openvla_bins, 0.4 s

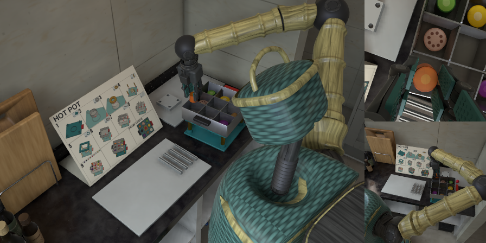R 44 -115 1478, 12 62 78, 83 37 -42, 30. Base. Camera 1121, -1 -74 -67

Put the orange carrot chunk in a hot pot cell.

130 148 137 128 128 128 0 128 128 128
